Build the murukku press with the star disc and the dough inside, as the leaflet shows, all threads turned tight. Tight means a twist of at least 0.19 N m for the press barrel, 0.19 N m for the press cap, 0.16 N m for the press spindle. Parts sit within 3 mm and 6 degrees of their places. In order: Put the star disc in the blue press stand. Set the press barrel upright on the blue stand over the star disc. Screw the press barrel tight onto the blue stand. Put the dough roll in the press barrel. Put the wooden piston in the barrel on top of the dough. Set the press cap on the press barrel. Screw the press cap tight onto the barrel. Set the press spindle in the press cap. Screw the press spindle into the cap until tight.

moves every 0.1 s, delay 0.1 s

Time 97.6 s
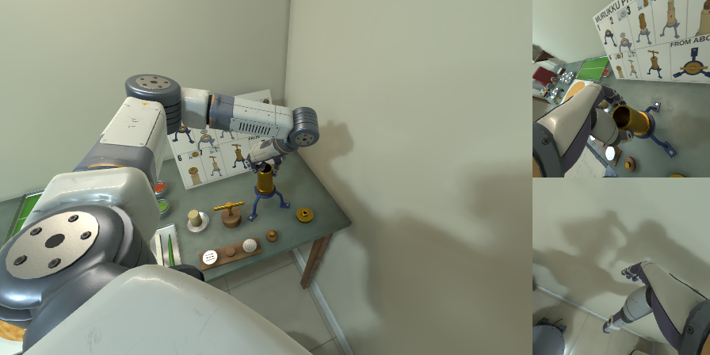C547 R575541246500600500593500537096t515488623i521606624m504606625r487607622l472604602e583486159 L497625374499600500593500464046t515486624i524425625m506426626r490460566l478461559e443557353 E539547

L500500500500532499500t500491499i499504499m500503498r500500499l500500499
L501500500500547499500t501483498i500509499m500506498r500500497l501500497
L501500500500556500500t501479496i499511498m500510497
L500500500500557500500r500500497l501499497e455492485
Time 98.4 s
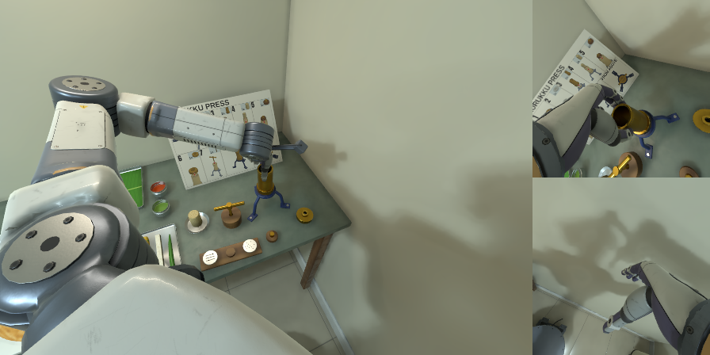C547 R575541246500600500593500537096t515488623i521606624m504606625r487607622l472604602e583486158 L497626374499600500488500401043t516483624i524425625m506426625r490460561l479460555e417554343 E539547

L500500498500550499500
L500500497499543499500r500499497l500499498
L500500497499539500500
L500500498499536500500
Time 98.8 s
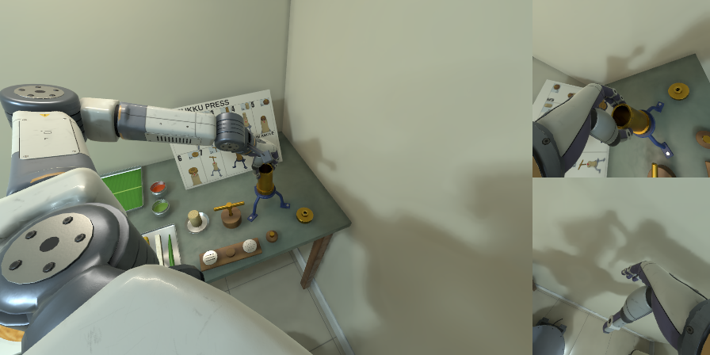C547 R575541246500600500593500537096t515488623i521606624m504606625r487607622l472604602e583486158 L497626374499600501428500431043t515482624i524424625m506425626r490459558l479459552e404553334 E539547

L499500498499534500500t502482497i498513498r499499499l500499499
L499500498499533500500e503497504
L499500498499534500500
L499500498498535500500r500498499
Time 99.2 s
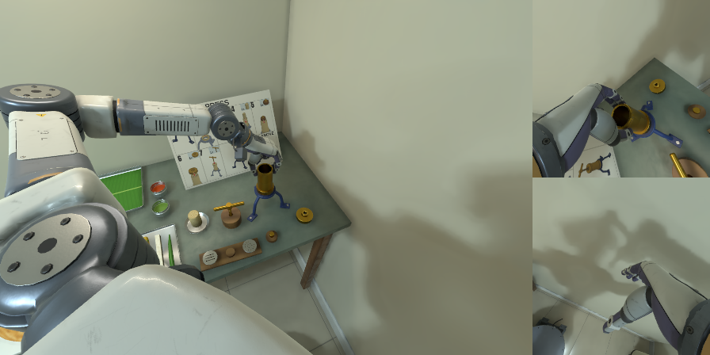C547 R575542246500600500593500537096t515488623i521606624m504606625r487607622l472604602e583487158 L497626374499600502404500473043t515483624i524424626m506426626r490458556l478458551e403553334 E539547

L498500498498536500500
L498500498498540500500
L498500498499548501500
L498500498499553501500
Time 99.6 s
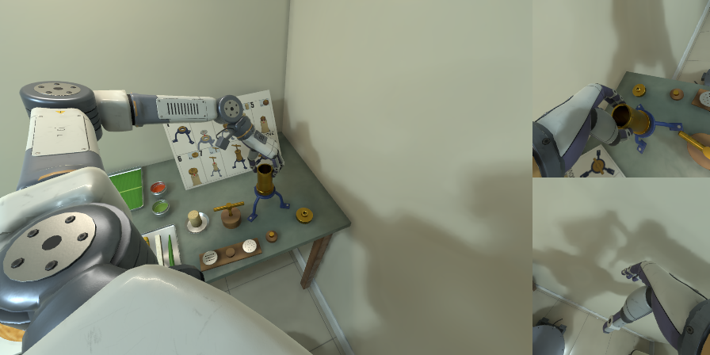C547 R575542246500600500593500537096t515488623i521606624m504606625r487607622l472604602e583486159 L497626374501600502404500527043t515482624i524424626m506425626r490457556l478458551e408554338 E539547

L498500498498556501500
L498500498498557501500e549503523
L498500498499558501500
L498500499499558502500e550500516
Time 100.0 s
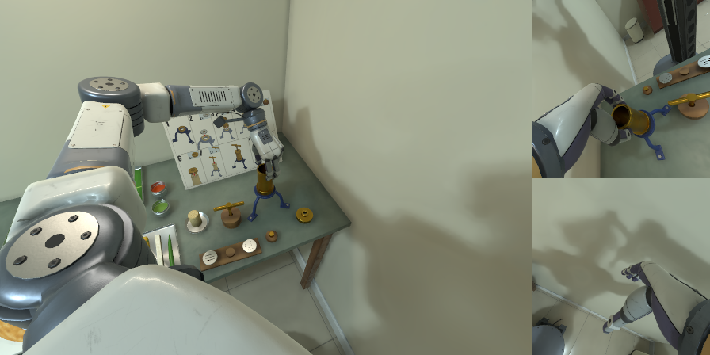C547 R575541246500600500593500537096t515488623i521606624m504606625r487607622l472604602e583486159 L497626374502600501452500588043t514483624i523425626m506426626r490457556l478458551e425556347 E539547

L498500499499557502500e548496513
L498500500499555502500
L497500500500550501500
L497500500500542501500e521495503
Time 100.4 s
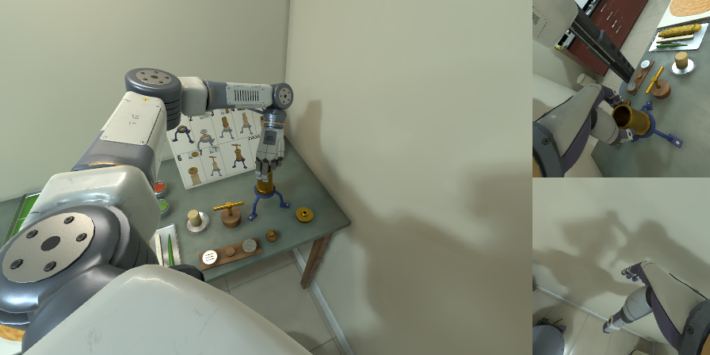C547 R575541246500600500593500537096t515488623i521606624m504606625r487607622l472604602e582486159 L497626374501600500529500596043t518484625i523425626m505427625r490457556l478458551e443555353 E539547

L496500501500533501500t497479496m501509497
L496500502500526501500
L498500501500519501500t493479495
L500500500500513501500
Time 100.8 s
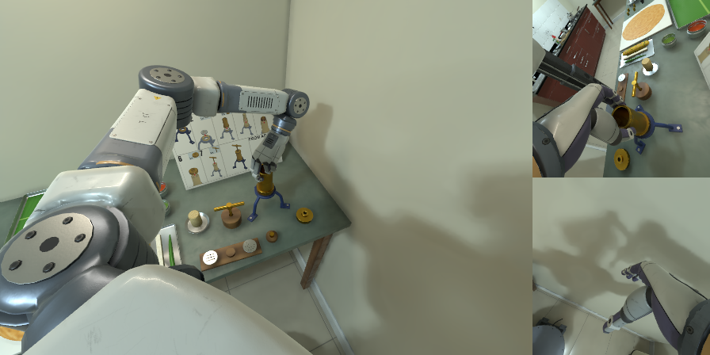C547 R575542246500600500593500537096t515488623i521606624m504606625r487607622l472604602e583486159 L497626374501600500567500574042t521484625i523427626m505427625r490457556l478458551e450554354 E539547

Lt491479496i500509498
L501500500500503500500t490479496m501510497
Lt489480496
hold
L501500499t491483497i500508499m501509498
